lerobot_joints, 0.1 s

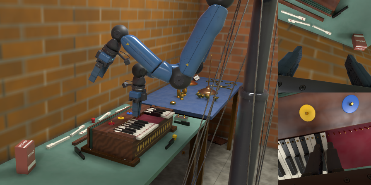R joints -39 14 81 -2 -93 -126, 431 60 158, 4 -1 -100, -25 -97 0, 15. L joints 0 15 114 0 -101 0, 584 217 368, 47 0 -88, 0 100 0, 94. Torso joints 832. Base. Camera 91 1489 677, 22 -94 -27, -97 -24 4
{"right_j1.pos": -39.0, "right_j2.pos": 13.6, "right_j3.pos": 81.0, "right_j4.pos": -1.6, "right_j5.pos": -93.2, "right_j6.pos": -126.4, "right_grip.pos": 16, "left_j1.pos": 0.2, "left_j2.pos": 14.9, "left_j3.pos": 113.9, "left_j4.pos": 0.1, "left_j5.pos": -101.0, "left_j6.pos": -0.2, "left_grip.pos": 100, "t1.pos": 832.4, "forward.pos": 0.0, "left.pos": 0.0, "turn_left.pos": 0.0}

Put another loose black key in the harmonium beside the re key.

{"right_j1.pos": -38.8, "right_j2.pos": 13.6, "right_j3.pos": 82.0, "right_j4.pos": -1.3, "right_j5.pos": -94.4, "right_j6.pos": -112.1, "right_grip.pos": 19, "left_j1.pos": 0.1, "left_j2.pos": 14.9, "left_j3.pos": 113.9, "left_j4.pos": 0.1, "left_j5.pos": -101.0, "left_j6.pos": -0.2, "left_grip.pos": 100, "t1.pos": 832.4, "forward.pos": 0.0, "left.pos": 0.0, "turn_left.pos": 0.0}
